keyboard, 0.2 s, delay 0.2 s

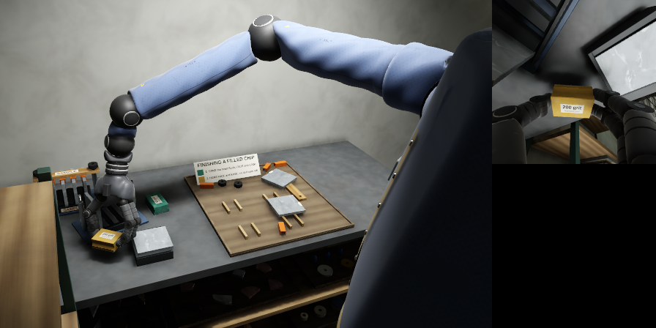R -340 736 936, -8 93 -36, 97 -1 -25, 61, tips 0 -45 176, 15 39 177, -15 39 178. Camera 1654, 3 46 89, 100 -5 0

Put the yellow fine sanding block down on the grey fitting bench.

> a3 f14 s3 x15
